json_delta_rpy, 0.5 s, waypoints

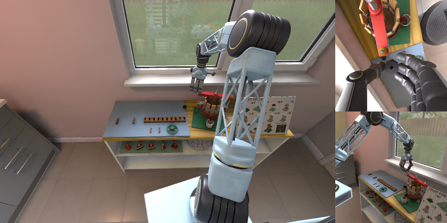R 749 -262 302, -1 0 -100, -78 63 0, 31, tips 0 -26 176, 30 21 178, 0 28 179, -30 22 178. Camera 17 180 918, 66 -19 -72, -28 -96 0

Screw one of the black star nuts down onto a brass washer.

{"arm": {"position": {"x": 9.0, "y": -29.4, "z": 6.9}, "rotation": {"roll": 0.0, "pitch": -0.2, "yaw": 5.0}, "grip": 0.10, "thumb": {"thumb_x": 0.0, "thumb_y": 2.2, "thumb_z": -1.1}, "index": {"index_x": 0.0, "index_y": 1.4, "index_z": 0.1}, "middle": {"middle_x": 0.0, "middle_y": -5.0, "middle_z": -0.7}, "ring": {"ring_x": 0.0, "ring_y": 1.6, "ring_z": 0.1}}}
